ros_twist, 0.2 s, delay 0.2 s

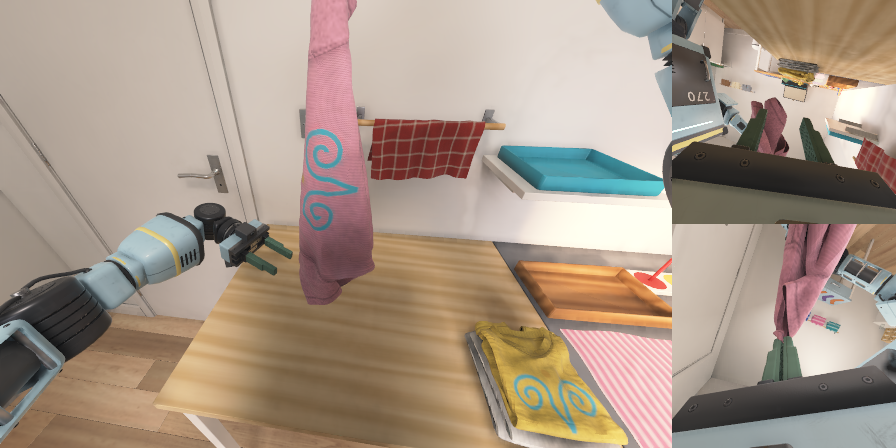R 502 43 678, -7 94 -35, -80 -26 -54, 2. L 559 193 187, -32 -92 -22, 95 -33 0, 47. Base. Head 8 35. Camera 185 12 565, 81 11 -57, 14 -99 0

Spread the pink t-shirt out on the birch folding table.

right_twist: {linear: {x: -0.040, y: -0.015, z: -0.002}, angular: {x: -0.07, y: -0.02, z: 0.22}}
right_gripper: {position: 0.000}
left_twist: {linear: {x: -0.034, y: -0.027, z: 0.002}, angular: {x: 0.00, y: 0.00, z: -0.16}}
left_gripper: {position: 0.047}
cmd_vel: {linear: {x: 0.000, y: 0.000}, angular: {z: 0.00}}
head: {pan: 0.00, tilt: 0.00}
